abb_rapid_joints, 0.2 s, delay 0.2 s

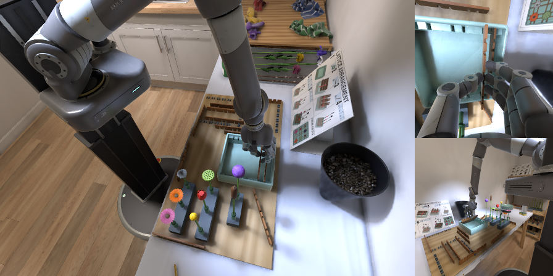R joints -39 57 -7 107 44 7 -34, 532 287 114, 19 9 -98, 90 38 21, 0, tips 0 -13 176, 30 11 178, 0 11 178, -30 11 178. Torso joints 927. Base. Camera 682 -148 835, -42 42 -80, 79 60 -10
MoveAbsJ [-38.5,57.4,-7.4,106.7,43.7,6.7,-34.0], vmax, fine, tool0;
g_MoveTo 0.4;
Set_thumb [0.0,-12.9,175.5];
Set_index [30.3,10.7,178.0];
Set_middle [0.0,10.9,178.0];
Set_ring [-30.3,11.1,177.6];
Set_torso [927.1];
Set_base [0.0,0.0,0.0];

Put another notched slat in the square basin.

MoveAbsJ [-38.2,58.5,-7.0,105.8,43.8,6.2,-33.9], vmax, fine, tool0;
g_MoveTo 0.0;
Set_thumb [0.0,-4.3,171.6];
Set_index [30.3,5.9,176.6];
Set_middle [0.0,6.7,176.5];
Set_ring [-30.3,6.3,175.8];
Set_base [0.1,0.0,0.0];
